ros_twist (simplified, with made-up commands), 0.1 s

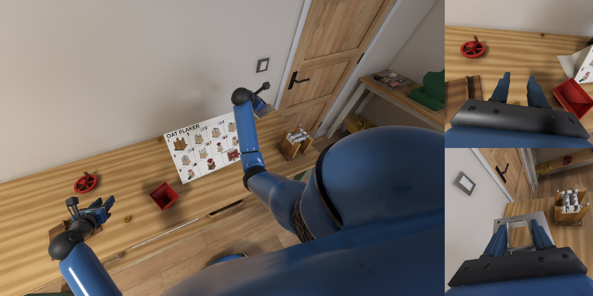R 629 -548 344, 31 -76 -57, -95 -20 -24, 51. L 564 249 186, 78 -24 -58, -30 -95 0, 37. Base. Camera 97 -42 863, 55 -30 -78, -48 -88 0

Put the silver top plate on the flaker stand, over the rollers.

right_twist: {linear: {x: 0.000, y: 0.000, z: 0.000}, angular: {x: 0.00, y: 0.00, z: 0.00}}
right_gripper: {position: 0.042}
left_twist: {linear: {x: 0.000, y: 0.000, z: 0.000}, angular: {x: 0.00, y: 0.00, z: 0.00}}
left_gripper: {position: 0.037}
cmd_vel: {linear: {x: -0.056, y: -0.085}, angular: {z: -0.30}}
